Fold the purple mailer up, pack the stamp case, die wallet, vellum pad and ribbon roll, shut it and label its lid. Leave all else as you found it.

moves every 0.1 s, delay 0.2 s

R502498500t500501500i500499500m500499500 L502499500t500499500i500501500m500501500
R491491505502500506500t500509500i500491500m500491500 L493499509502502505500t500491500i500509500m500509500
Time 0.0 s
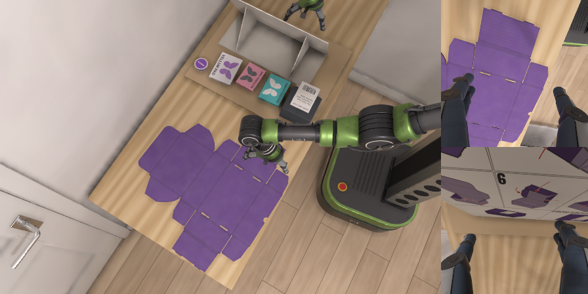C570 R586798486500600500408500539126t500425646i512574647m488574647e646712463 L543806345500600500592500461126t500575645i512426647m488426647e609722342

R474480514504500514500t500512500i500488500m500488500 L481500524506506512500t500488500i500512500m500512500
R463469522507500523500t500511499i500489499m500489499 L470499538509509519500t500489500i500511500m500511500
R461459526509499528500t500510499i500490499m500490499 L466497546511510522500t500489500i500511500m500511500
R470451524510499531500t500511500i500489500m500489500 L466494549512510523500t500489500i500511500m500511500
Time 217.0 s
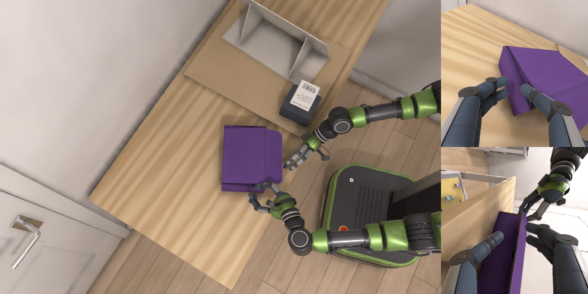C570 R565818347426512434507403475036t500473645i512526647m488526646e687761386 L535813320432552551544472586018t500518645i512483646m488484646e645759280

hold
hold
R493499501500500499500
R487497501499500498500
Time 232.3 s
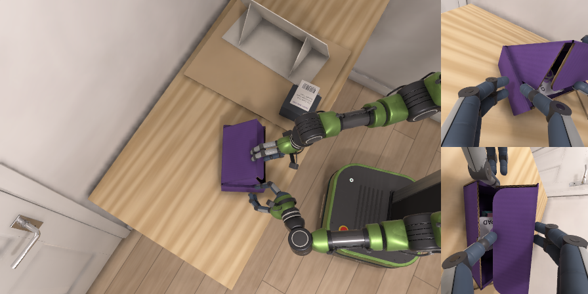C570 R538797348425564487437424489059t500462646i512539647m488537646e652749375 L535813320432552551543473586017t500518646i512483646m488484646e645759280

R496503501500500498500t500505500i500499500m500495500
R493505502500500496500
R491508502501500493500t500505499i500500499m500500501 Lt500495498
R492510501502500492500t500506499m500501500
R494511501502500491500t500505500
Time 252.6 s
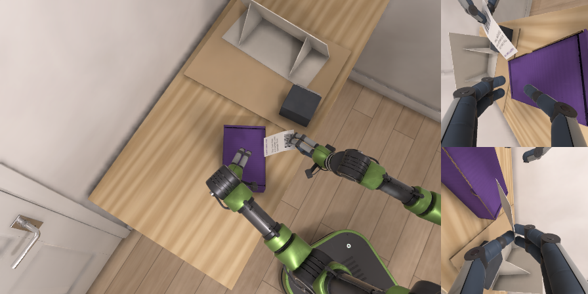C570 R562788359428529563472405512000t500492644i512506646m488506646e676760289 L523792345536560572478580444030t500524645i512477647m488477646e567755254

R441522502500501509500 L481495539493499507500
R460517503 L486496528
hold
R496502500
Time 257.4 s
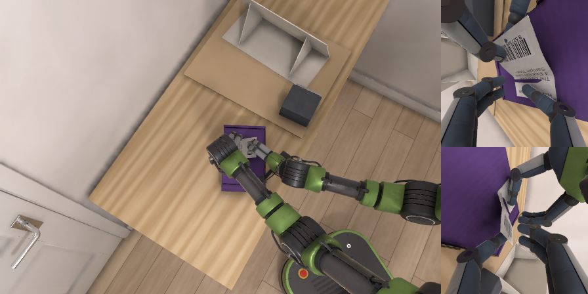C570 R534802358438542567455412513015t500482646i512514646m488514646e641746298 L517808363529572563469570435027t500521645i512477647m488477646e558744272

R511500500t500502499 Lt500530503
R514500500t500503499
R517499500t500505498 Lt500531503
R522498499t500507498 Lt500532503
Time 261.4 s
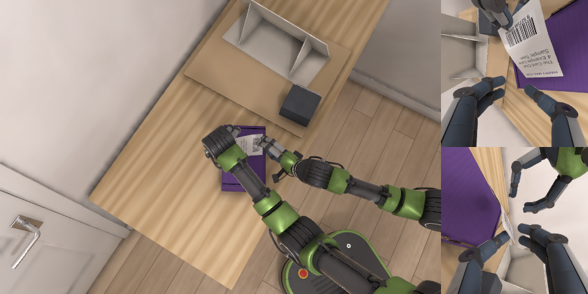C570 R539792357428524566480403512012t500484645i512514646m488514646e658755293 L514792363529572563470569435031t500525645i512477647m488477646e558744272

hold
hold
hold
R501500499
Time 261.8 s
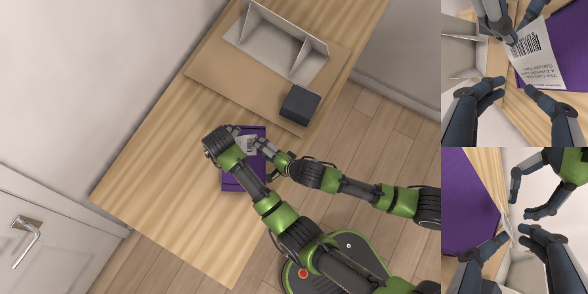C570 R535793357428524566480403513013t500484645i512514646m488514646e653753294 L514792363529572563470570435031t500525645i512477647m488477646e558744272

hold
Rt500501500
hold
L502498499
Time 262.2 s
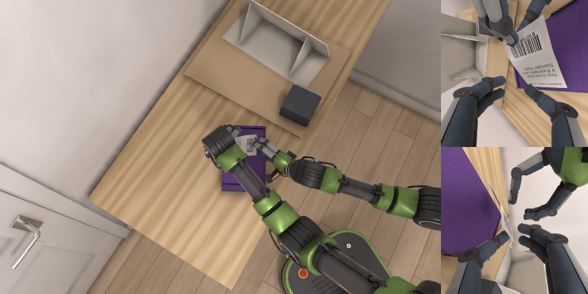C570 R535793357428524566480403513013t500483645i512514646m488514646e653753294 L514793363529572563470570435031t500525645i512477647m488477646e558744272

hold
hold
hold
R501505500
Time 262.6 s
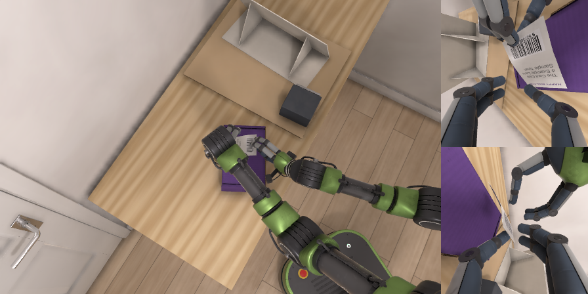C570 R535793357428524566480403513012t500484645i512514646m488514646e653753294 L514792363529572563470570435031t500525645i512477647m488477646e558744272

R501510500
R502514500500500499500
R503514499500500497500 L501499500
R504512499500500495500
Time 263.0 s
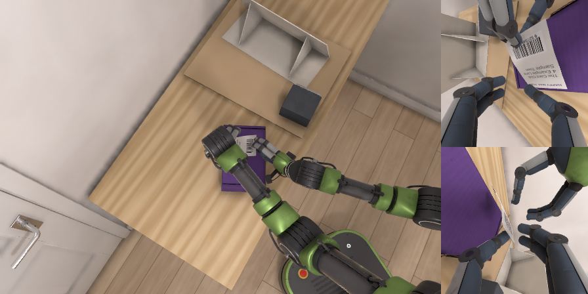C570 R535795357428524566480403513012t500484645i512514646m488514646e653753295 L514792363529572563470570435031t500525645i512477647m488477646e558744272

R505510499500500493500
R505509499500500491500
R505509499500500490500 L502500499
R504508499499500489500 L503504499
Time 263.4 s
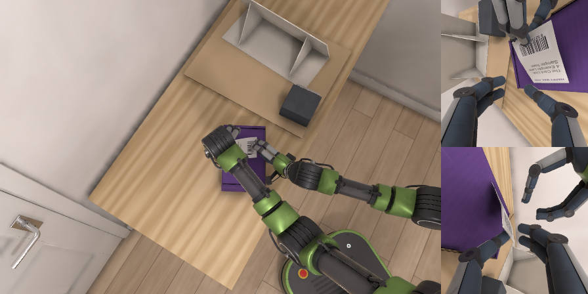C570 R536800357430528566474404513012t500484645i512514646m488514646e652753295 L514792363529572563470570435031t500525645i512477647m488477646e558744272

R504508500499500489500 L505509498
R503508500499500490500 L507513498
R502508500500500490500t500499500 L507514497
R501507499500500491500 L507515497
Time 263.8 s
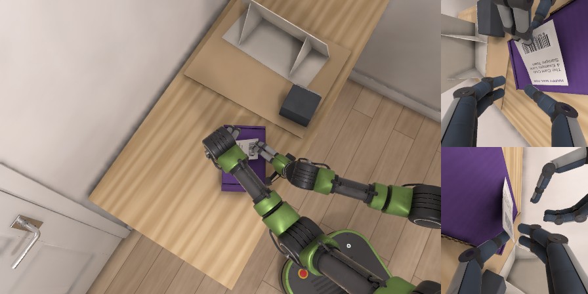C570 R537803357434537565462409513012t500484645i512514646m488514646e649751296 L515794363529572563470570435031t500525645i512477647m488477646e558744272

R500506500499500491500 L507514497
R501505499499500494500 L506510498
R501502500
hold
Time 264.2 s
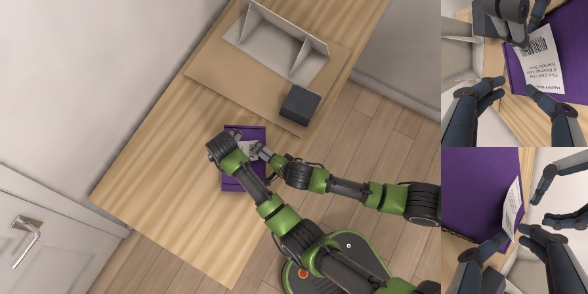C570 R537806357438544565452413513013t500483645i512514646m488514646e644749297 L517800362529572563470570435031t500525645i512477647m488477646e560745271

hold
Rt500501500
hold
R502498499
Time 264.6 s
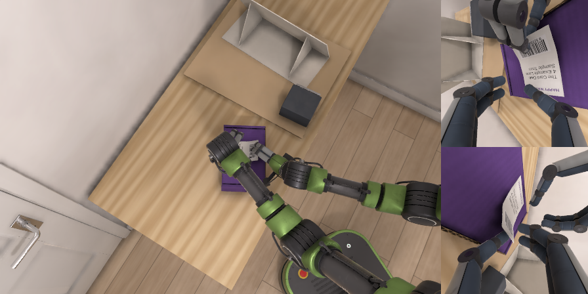C570 R537806357439545565451414514013t500483645i512514646m488514646e643748297 L517800362529572563470570435031t500525645i512477647m488477646e560746270

R503498499
R504498499
hold
hold
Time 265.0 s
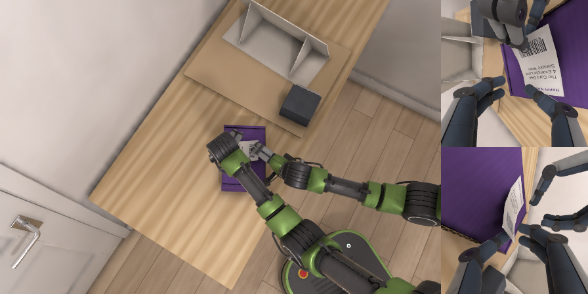C570 R537806357439545565451414514012t500484646i512514646m488514646e643748297 L517800362529572563470570435031t500525645i512477647m488477646e560746270

hold
L502505499
L502510499
L502514499
R501499500 L502515500
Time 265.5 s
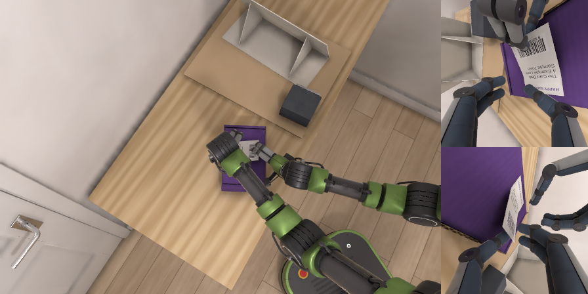C570 R537806357439545565451414514012t500484646i512514646m488514646e644749297 L517801362529572563470570435031t500525645i512477647m488477646e560746270

Rt500501500 L502513500
L501512499
L501511499
L501511499
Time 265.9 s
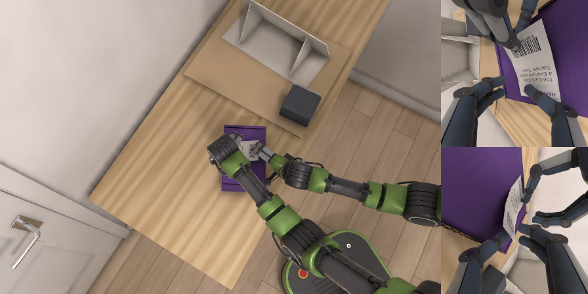C570 R537806357439545565451414514012t500484646i512514646m488514646e644749297 L517806362530572563470570435031t500525645i512477647m488477646e560745271

hold
L502506500t500504502
Lt500506502
Lt500508503
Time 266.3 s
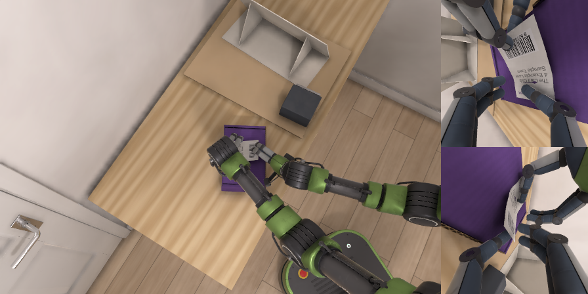C570 R538806357439545565451414514012t500485646i512514646m488514646e644748297 L517809362529572563470570435025t500519644i512477647m488477646e560745271

Lt500510503
Lt500511503
Lt500512504
Lt500513504
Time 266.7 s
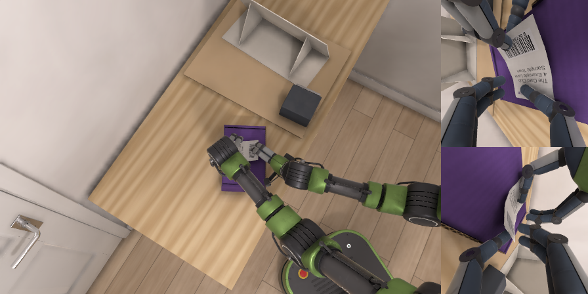C570 R537806357439545565451414514012t500485646i512514646m488514646e644748297 L517809362529572563470569435024t500518644i512477647m488477646e559745271

Lt500514504
Lt500514504
Lt500515503
Lt500516503
L502502500
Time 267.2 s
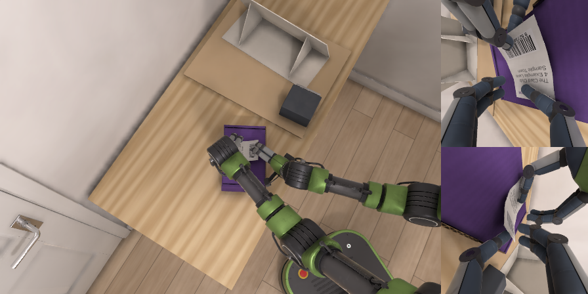C570 R538806357439545565451414514012t500485646i512514646m488514646e644748297 L517808362529572563469569435026t500520645i512477647m488477646e559745271

L502496500t500517503
L503490499
L504487498t500515503
L508487497
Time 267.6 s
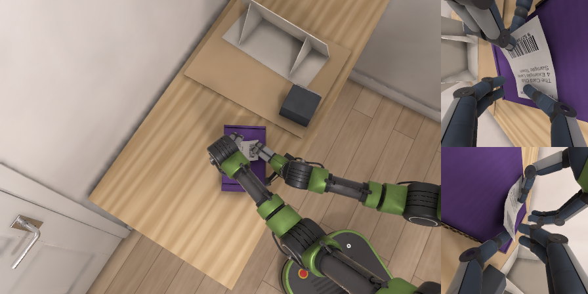C570 R538806357439545565451414514012t500485646i512514646m488514646e644748297 L517807362529572563469569435031t500525646i512477647m488477646e559745271

L514490497t500506501
L519494498t500498499
L521498498t500490498
L518503499t500489498
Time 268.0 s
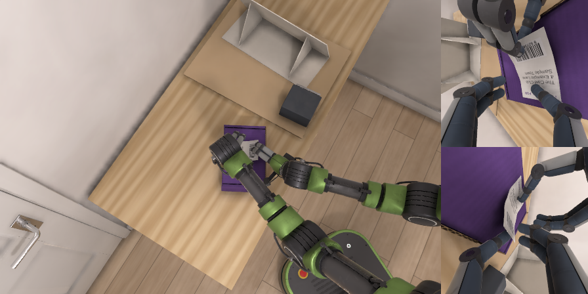C570 R537806357439545565451414514012t500485646i512514646m488514646e644749297 L520804362529572563470569435043t500537648i512477647m488477646e561747270

L513509499t500491498
L507513499
L503513499
L502511499
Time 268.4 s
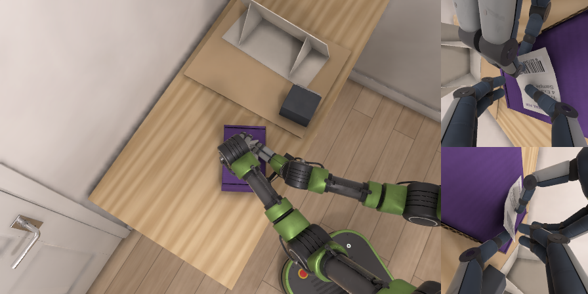C570 R537806357439545565451414514012t500485646i512514646m488514646e644748297 L525806361529572563470569435031t500525646i512477647m488477646e565749268

L502508500
L502506500t500502501
L502505500
Lt500506502
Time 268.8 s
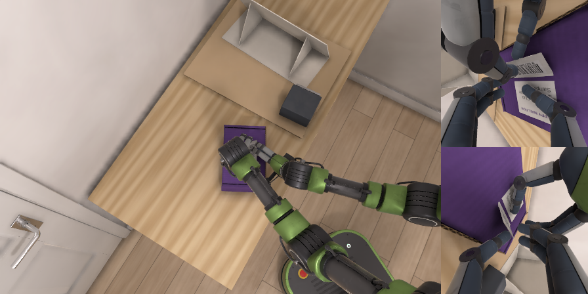C570 R537806357439545565451414514012t500485646i512514646m488514646e644748297 L525809361529572563470570435026t500520644i512477647m488477646e565749268

Lt500508502
Lt500509503
Lt500510503
Lt500511503
Lt500512503
Lt500513503
Lt500514504
Lt500514504
Lt500515504
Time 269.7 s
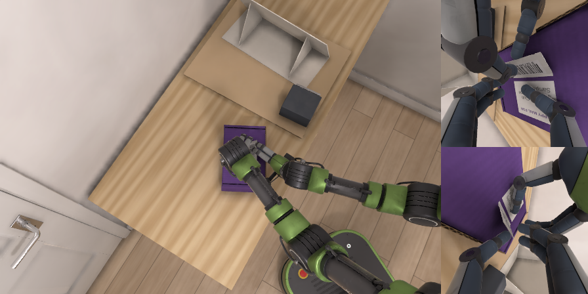C570 R538806357439545565451414514012t500485646i512514646m488514646e644748297 L525809361529572563469569435026t500520644i512477647m488477646e565749268

Lt500515503
R503500500 Lt500516503
R506499500
R508499500 Lt500517503
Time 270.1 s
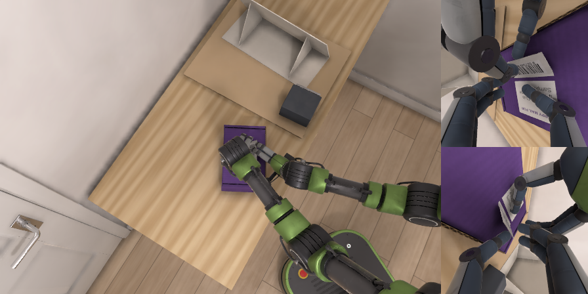C570 R538806357439545565451414514012t500485646i512514646m488514646e644748297 L525808361529572563469569435027t500521645i512477647m488477646e565749268

R508499500
R507499500 Lt500518503
R508500499
R508499499 Lt500519503
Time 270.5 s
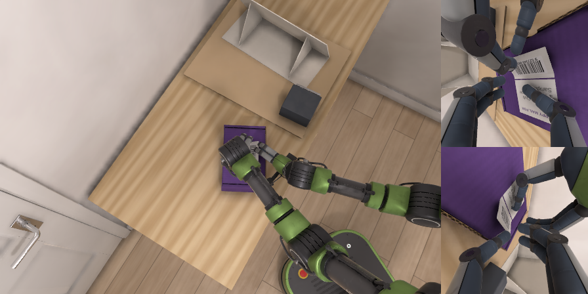C570 R540806357439545565451414514012t500485646i512514646m488514646e646750296 L525808361529572563469569435028t500522645i512477647m488477646e565748268

R508499500
R508499500 Lt500519503
R507500500 Lt500519503
R505500500 Lt500520503
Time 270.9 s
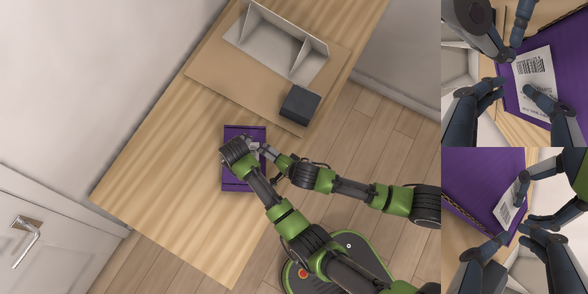C570 R542805356439545565451414514012t500485646i512514646m488514646e648751296 L525808362529572563469569435028t500522645i512477647m488477646e565748268

hold
Lt500520503
Lt500521503
hold
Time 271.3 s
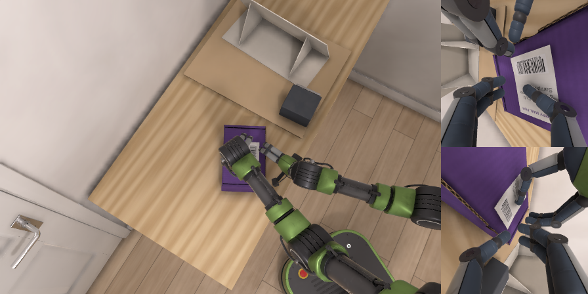C570 R544805356439545565451414514012t500485646i512514646m488514646e650752295 L525808362529572563469570435029t500523645i512477647m488477646e565748268

hold
Lt500521503
hold
R499500500 Lt500522503
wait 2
Lt500522503
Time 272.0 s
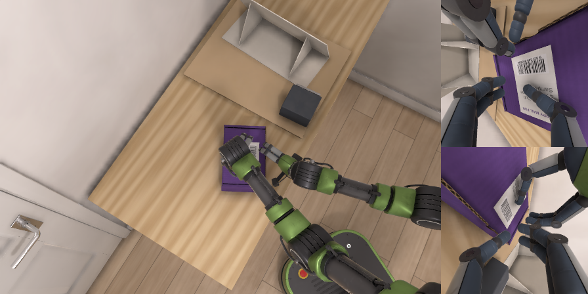C570 R544806356439545565451414514012t500485646i512514646m488514646e650752295 L525808362529572563469570435029t500523645i512477647m488477646e565748268

R500500500
Lt500523503
hold
R505499500 L501504499
R514496499 L501499498
R523493499 L502494498
R529489498 L502489497
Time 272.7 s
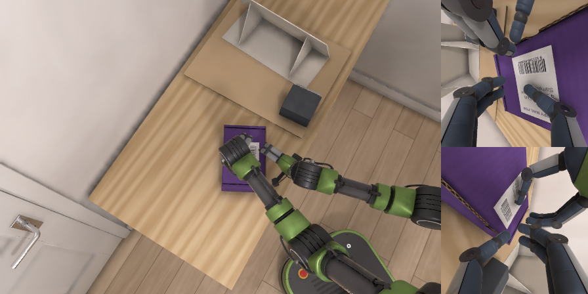C570 R544805356439545565451414514012t500485646i512514646m488514646e650752295 L526808362529572563469570435030t500524646i512477647m488477646e565748268

R533484497 L508488496t500517501
R535478497 L518490496t500511500
R536473497 L526494497t500504500
R536471497 L530498498t500497500
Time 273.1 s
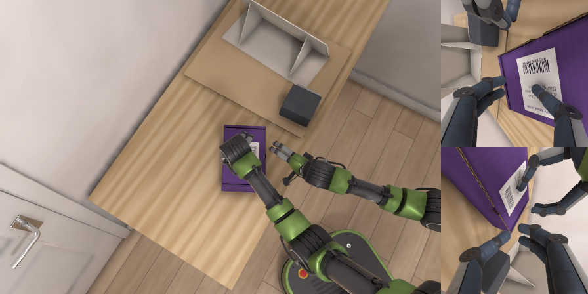C570 R554802356439546565451414514012t500485646i512514646m488514646e659756293 L527804362529572563470570435046t500540648i512477647m488477646e565749267

R530476498 L525503498t500485498
R519485499 L517509498t500483498
L508512499t500487498
L503515499
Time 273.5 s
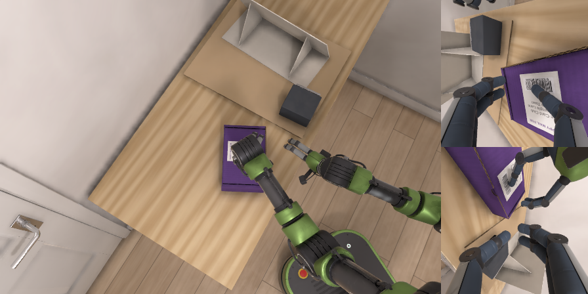C570 R565793355439545565451414514012t500485646i512514646m488514646e670759290 L535804361529572563470569435040t500534647i512477647m488477646e570752264

L501513499
L501510499
L501507499
hold
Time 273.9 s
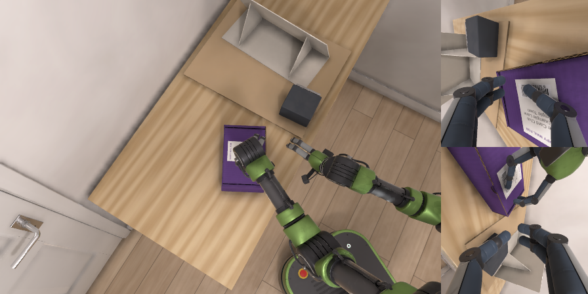C570 R566792355439545565451414514012t500485646i512514646m488514646e671760289 L536808361529572563470570435028t500522645i512477647m488477646e571752264

Lt500505501
Lt500506502
Lt500507502
R501500500 Lt500508502
L502499500t500509503
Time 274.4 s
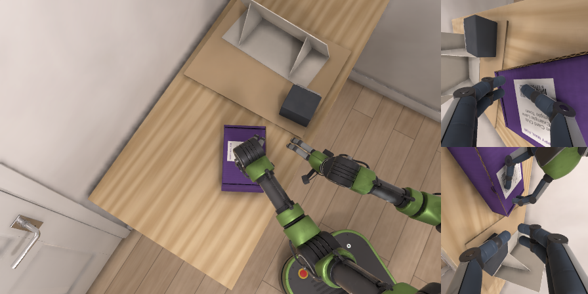C570 R566792355439545565451414514012t500485646i512514646m488514646e671759289 L536809361529572563470569435026t500520644i512477647m488477646e571752264

L502493500t500510503
L502485500t500510503
L501477499
L501469499t500503500
L501465499t500496499
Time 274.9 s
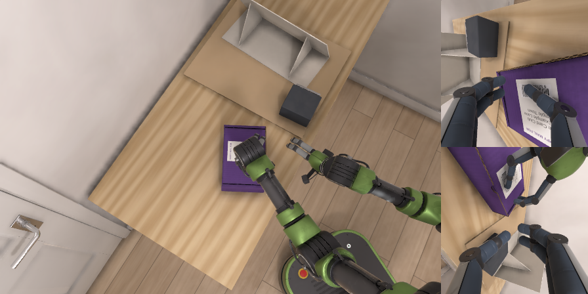C570 R566792355439545565451414514012t500485646i512514646m488514646e671760289 L537807361529572563470569435033t500527646i512477647m488477646e571752264

L501470500
L501481500t500496499
hold
Lt500498499
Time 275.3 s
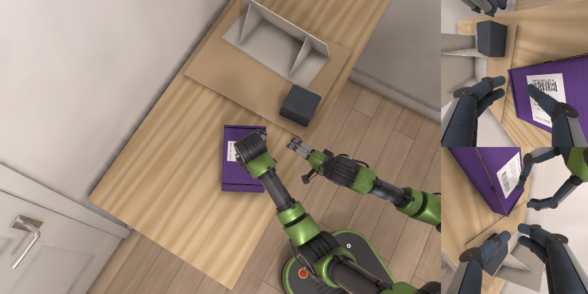C570 R566792355439545565451414514012t500485646i512514646m488514646e671760289 L537797361529572563470569435033t500527646i512477647m488477646e571752264

hold
hold
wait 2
R502499499
hold
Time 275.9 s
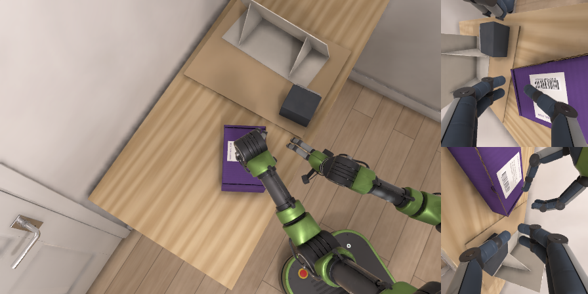C570 R566792355439545565451414514012t500485646i512514646m488514646e671760289 L536795361529572563470570435030t500524645i512477647m488477646e571752264

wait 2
R501485500t500491500i500509500m500509500 L501484500t500509500i500491500m500491500
R500470500t500483500i500517500m500517500 L500470500t500518500i500483500m500483500
R500459500t500476500i500524500m500524500 L501458500t500518500i500482500m500482500
R501458499t500479500i500522500m500522500 L501459499
